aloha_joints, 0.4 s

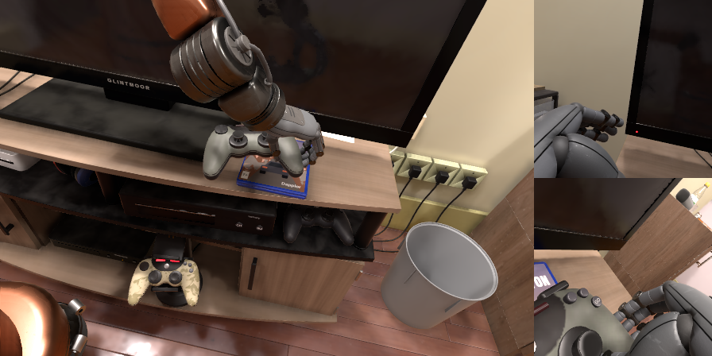R joints 56 66 -55 105 -18 -46 76, -1 -695 626, 13 -18 -98, -27 -95 14, 30, tips 11 16 104, 18 58 105, 3 58 105, -11 55 102. L joints 36 69 3 111 -76 -62 46, 449 112 684, 13 -89 -44, -97 -1 -26, 81, tips 13 10 103, 18 -89 104, 3 -89 105, -11 -90 102. Torso joints 7. Camera -318 -450 934, 61 -40 -68, -44 -89 12
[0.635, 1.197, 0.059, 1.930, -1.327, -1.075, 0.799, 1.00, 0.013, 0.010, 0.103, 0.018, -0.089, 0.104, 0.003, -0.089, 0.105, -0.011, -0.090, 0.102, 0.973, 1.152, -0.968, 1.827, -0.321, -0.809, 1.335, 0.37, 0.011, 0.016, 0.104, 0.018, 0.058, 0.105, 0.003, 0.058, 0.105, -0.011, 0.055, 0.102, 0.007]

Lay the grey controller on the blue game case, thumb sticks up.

[0.637, 1.205, 0.057, 1.922, -1.329, -1.076, 0.799, 1.00, 0.013, 0.010, 0.103, 0.018, -0.089, 0.104, 0.003, -0.089, 0.105, -0.011, -0.090, 0.102, 1.021, 1.155, -0.902, 1.522, -0.433, -0.488, 1.395, 0.18, 0.016, 0.052, 0.090, 0.017, 0.039, 0.098, 0.004, 0.049, 0.102, -0.011, 0.052, 0.101, 0.010]
